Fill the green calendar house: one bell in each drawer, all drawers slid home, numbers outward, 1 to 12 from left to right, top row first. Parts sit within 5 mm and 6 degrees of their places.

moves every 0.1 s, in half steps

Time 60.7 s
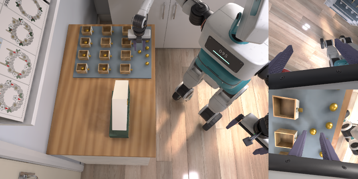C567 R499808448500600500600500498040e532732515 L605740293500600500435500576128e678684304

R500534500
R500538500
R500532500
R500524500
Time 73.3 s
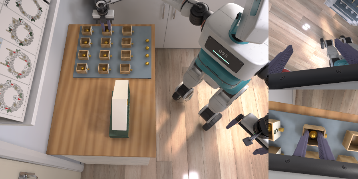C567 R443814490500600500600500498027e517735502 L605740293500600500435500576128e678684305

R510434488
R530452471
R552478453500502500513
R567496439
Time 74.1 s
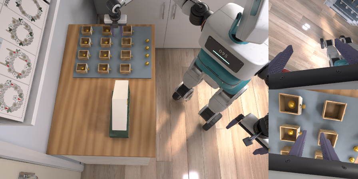C567 R466802469498600501600502497040e528732512 L605740293500600500435500576128e678684305

R578504427e507506504 Le502500501
R576504427
R575502424
R579504426
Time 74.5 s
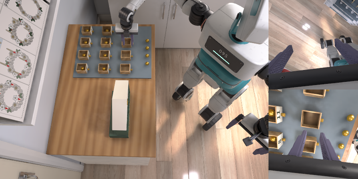C567 R483802453499600501600501497040e528733512 L605740293500600500435500576128e678684305

R576504427
R576504427
R576504427
R573506430
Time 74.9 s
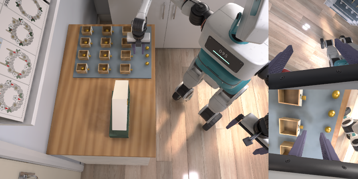C567 R499803437499600501600501497040e523733508 L605740293500600500435500576128e678684305

R567510437
R547518454
R526522475
R512516489499500498500
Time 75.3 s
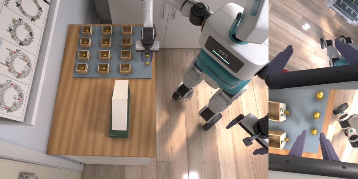C567 R510807426499600501600501497040e517734501 L605740293500600500435500576128e678684305

hold
hold
hold
hold
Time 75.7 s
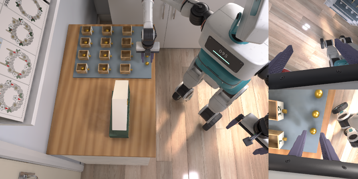C567 R511807426500600500600500497040e516734501 L605740293500600500435500576128e678684305

R500512500
R500526500
R500534500
R500536500
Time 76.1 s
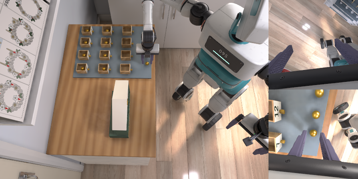C567 R511813426500600500600500497040e516735500 L605740293500600500435500576128e678684305

R502532501
R502524501
R500512500
R500504500
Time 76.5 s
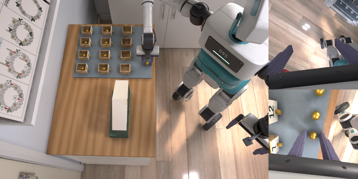C567 R511818426500600500600500497040e516736500 L605740293500600500435500576128e678684305

hold
R500500500500500500460
hold
hold
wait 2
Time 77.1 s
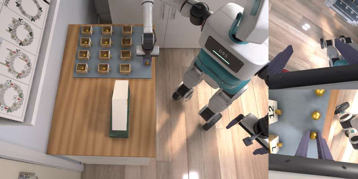C567 R511818426500600500600500497021e516736500 L605740293500600500435500576128e678684305

hold
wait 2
R500480500
R498458499
R494440498
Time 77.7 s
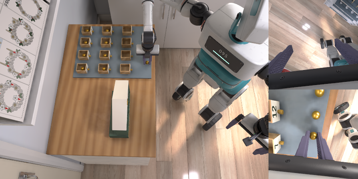C567 R511815426500600500600500497021e516735500 L605740293500600500435500576128e678684305

R487434496e496484499
R462452488e487486488
R433478480e477496472
R414496474e471502464
